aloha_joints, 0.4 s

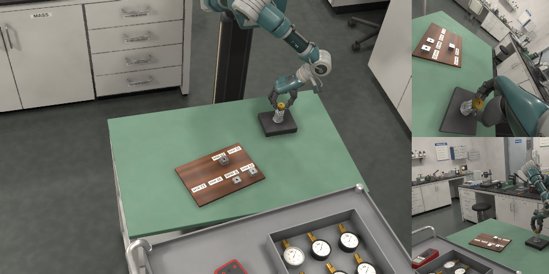R joints 123 -4 -134 89 127 -89 171, 469 -2 914, -1 0 -100, -26 -97 0, 25, tips 16 27 124, 25 66 126, 6 67 126, -10 43 56, -22 42 51. Torso joints 620. Base. Camera 1762 -693 2351, -63 20 -75, 25 97 5
[2.145, -0.069, -2.341, 1.556, 2.222, -1.561, 2.983, 0.26, 0.016, 0.027, 0.124, 0.025, 0.066, 0.126, 0.006, 0.067, 0.126, -0.010, 0.043, 0.056, -0.022, 0.042, 0.051, 0.620, 0.000, 0.000, 0.000]

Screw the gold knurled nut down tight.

[2.049, 0.162, -2.084, 1.916, 1.568, -1.585, 2.607, 0.37, 0.015, 0.022, 0.124, 0.023, 0.072, 0.126, 0.007, 0.072, 0.126, -0.010, 0.041, 0.063, -0.021, 0.039, 0.057, 0.619, 0.000, 0.000, 0.000]
